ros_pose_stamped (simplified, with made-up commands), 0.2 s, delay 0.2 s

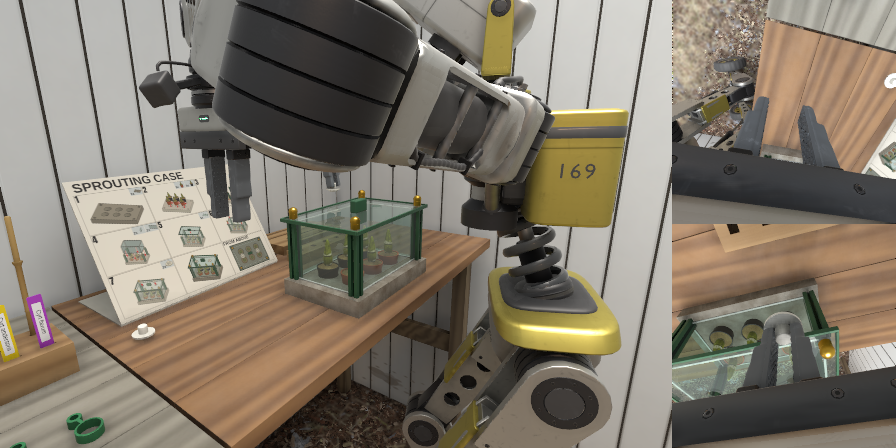R 405 -250 1017, -19 7 -98, -34 -94 0, 14. L 350 301 1063, 0 1 -100, 94 -34 0, 31. Base. Camera 86 687 1156, 31 -92 -25, -95 -31 -2
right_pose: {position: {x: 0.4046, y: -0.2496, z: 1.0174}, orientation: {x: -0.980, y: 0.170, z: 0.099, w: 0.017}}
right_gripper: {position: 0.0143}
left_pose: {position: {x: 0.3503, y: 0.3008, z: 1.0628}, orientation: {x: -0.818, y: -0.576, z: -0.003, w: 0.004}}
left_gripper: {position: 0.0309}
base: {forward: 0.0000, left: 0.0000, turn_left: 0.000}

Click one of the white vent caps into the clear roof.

right_pose: {position: {x: 0.3105, y: -0.2045, z: 1.0286}, orientation: {x: -0.980, y: 0.169, z: 0.100, w: 0.019}}
right_gripper: {position: 0.0079}
left_pose: {position: {x: 0.3504, y: 0.3009, z: 1.0630}, orientation: {x: -0.817, y: -0.576, z: -0.004, w: 0.003}}
